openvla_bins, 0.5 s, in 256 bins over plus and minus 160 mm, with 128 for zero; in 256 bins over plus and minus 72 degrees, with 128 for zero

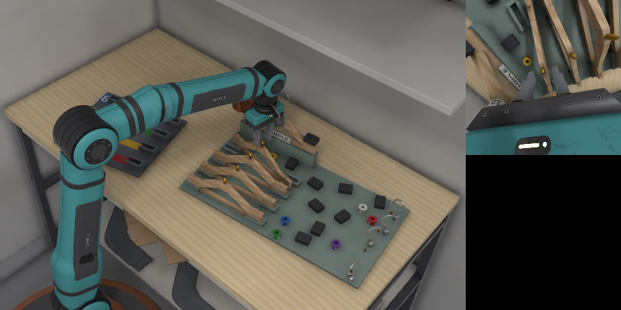R 89 -50 1852, -3 72 70, -78 42 -46, 34. Camera 1376, 3 -72 -69

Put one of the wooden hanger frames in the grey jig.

127 147 146 128 128 128 79
